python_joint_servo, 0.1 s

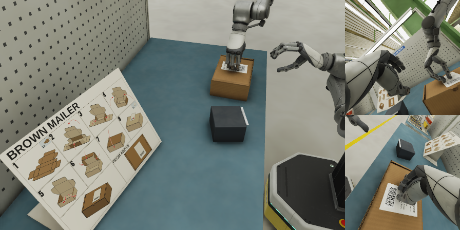R joints 67 38 -84 101 78 -43 -2, 578 1 946, -10 -7 -99, 20 98 -9, 10, tips 16 37 134, 25 64 136, 6 63 134, -11 65 131. L joints 19 37 -87 123 -75 -97 92, 428 109 1046, 85 7 -53, -53 -4 -85, 54, tips 13 -15 134, 25 -85 136, 7 -85 136, -11 -86 131. Torso joints 867. Base. Camera 556 1108 1540, 22 -74 -63, -96 -28 0
right.servo_j([1.168, 0.669, -1.465, 1.763, 1.355, -0.751, -0.029])
right.gripper.move(0.010)
right.move_thumb(0.016, 0.037, 0.134)
right.move_index(0.025, 0.064, 0.136)
right.move_middle(0.006, 0.063, 0.134)
right.move_ring(-0.011, 0.065, 0.131)
left.servo_j([0.334, 0.641, -1.516, 2.151, -1.306, -1.695, 1.614])
left.gripper.move(0.054)
left.move_thumb(0.013, -0.015, 0.134)
left.move_index(0.025, -0.085, 0.136)
left.move_middle(0.007, -0.085, 0.136)
left.move_ring(-0.011, -0.086, 0.131)
torso.move(0.867)
base.move(0.000, 0.000, 0.000)

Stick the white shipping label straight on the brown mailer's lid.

right.servo_j([1.169, 0.691, -1.465, 1.817, 1.328, -0.765, 0.017])
right.gripper.move(0.012)
right.move_index(0.025, 0.064, 0.135)
right.move_middle(0.006, 0.066, 0.137)
left.servo_j([0.333, 0.640, -1.517, 2.152, -1.308, -1.697, 1.611])
left.gripper.move(0.053)
left.move_thumb(0.013, -0.016, 0.134)
